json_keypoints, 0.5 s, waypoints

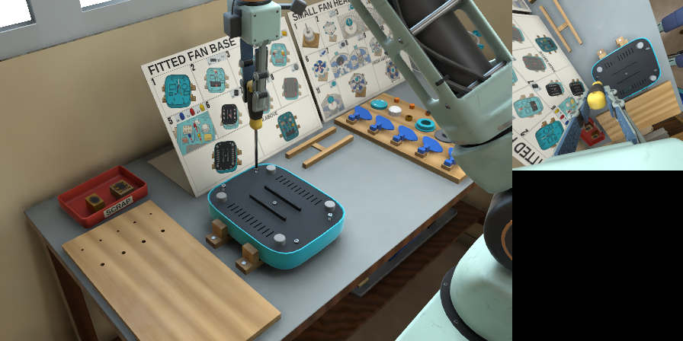R 580 -137 1022, 1 0 -100, -95 32 0, 31. Base. Camera -25 461 1469, 57 -57 -59, -71 -70 -1
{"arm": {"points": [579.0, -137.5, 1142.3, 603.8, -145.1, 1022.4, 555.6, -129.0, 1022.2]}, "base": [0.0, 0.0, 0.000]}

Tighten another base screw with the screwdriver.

{"arm": {"points": [579.0, -138.0, 1147.1, 590.3, -156.4, 1027.2, 568.5, -120.4, 1027.0]}, "base": [0.3, -0.3, 0.000]}
